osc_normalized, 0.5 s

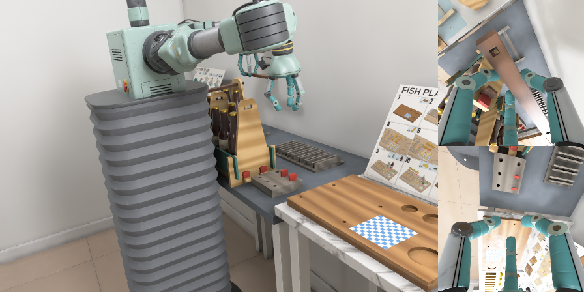R 328 -358 295, 7 3 -100, 94 -35 6, 38, tips 0 -27 147, 23 13 146, -23 14 147. L 598 307 305, 0 0 -100, 100 0 0, 37, tips 0 26 151, 23 -14 147, -22 -15 147. Base. Camera -294 -1220 538, 39 87 -31, 89 -44 -11

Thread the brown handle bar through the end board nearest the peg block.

[0.000, 0.000, 0.000, 0.000, 0.000, 0.000, 0.47, 0.000, 0.000, 0.000, 0.000, 0.000, 0.000, 0.000, 0.000, 0.000, 0.000, -0.012, 0.041, 0.000, 0.000, 0.000, 0.69, 0.000, 0.000, 0.000, 0.000, 0.000, 0.000, 0.000, 0.000, 0.000, 0.000, 0.000, 0.000]
